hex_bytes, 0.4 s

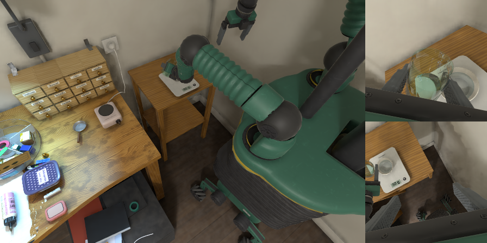R 232 536 844, -9 96 26, 95 0 33, 110. L -65 766 914, -36 50 79, 85 52 5, 64. Base. Camera 1580, 2 82 58, 100 -2 0

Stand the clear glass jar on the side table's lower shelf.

800800800800800800000698A3B4698117F0480822800800800
